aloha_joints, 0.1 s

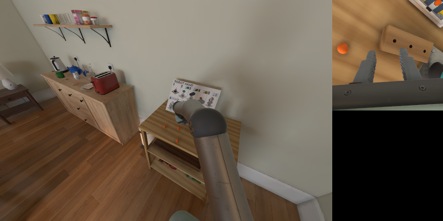R joints -45 44 -7 81 -29 45 22, 602 357 887, 44 -17 -88, 51 -76 41, 36. Torso joints 463. Base. Camera 7 193 1486, 67 39 -63, 51 -86 0
[-0.786, 0.775, -0.124, 1.410, -0.506, 0.782, 0.388, 0.33, 0.463, 0.000, 0.000, 0.000]

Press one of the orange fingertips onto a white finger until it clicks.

[-0.766, 0.709, -0.086, 1.550, -0.416, 0.525, 0.529, 0.33, 0.463, 0.000, 0.000, 0.000]
